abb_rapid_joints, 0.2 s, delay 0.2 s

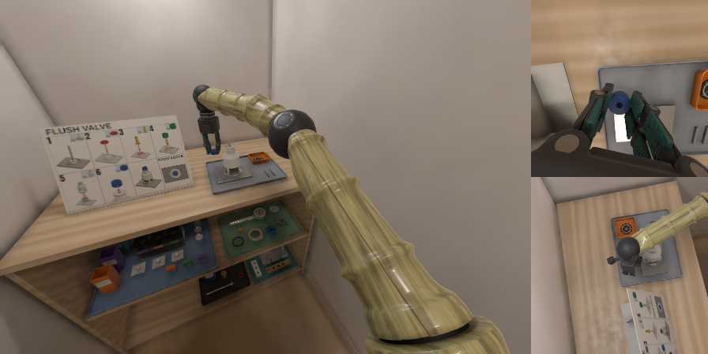R joints 112 -10 62 35 128 91 42, 939 179 102, 1 0 -100, -5 -100 0, 31. Torso joints 402. Base. Camera 139 -7 450, 84 -7 -54, -8 -100 0
MoveAbsJ [112.0,-9.6,61.5,34.9,127.9,90.6,42.0], vmax, fine, tool0;
g_MoveTo 30.5;
Set_torso [401.5];
Set_base [0.0,0.0,0.0];

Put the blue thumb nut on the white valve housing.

MoveAbsJ [118.8,-5.1,62.4,42.1,130.4,93.2,39.3], vmax, fine, tool0;
g_MoveTo 24.6;
Set_torso [402.6];
